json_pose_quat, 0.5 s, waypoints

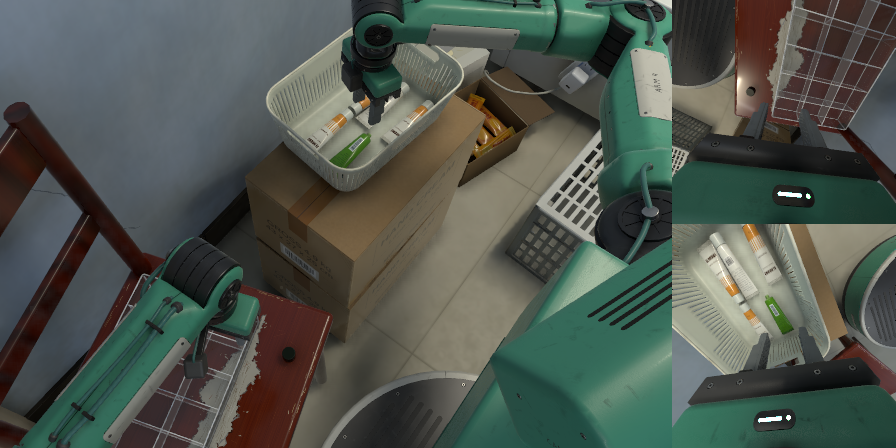R 530 -396 670, -1 0 -100, -91 41 1, 43. L 469 43 637, 1 1 -100, 93 36 1, 46. Camera 191 186 1532, 25 -38 -89, -80 -60 3
{"right": {"position": [0.530, -0.396, 0.670], "rotation": [0.004, 0.541, -0.841, -0.001], "gripper": 0.043}, "left": {"position": [0.469, 0.043, 0.637], "rotation": [0.000, 0.566, 0.824, 0.006], "gripper": 0.046}}

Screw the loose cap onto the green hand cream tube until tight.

{"right": {"position": [0.553, -0.416, 0.598], "rotation": [0.005, 0.666, -0.746, -0.002]}, "left": {"position": [0.409, -0.023, 0.535], "rotation": [-0.001, 0.792, 0.610, 0.005]}}
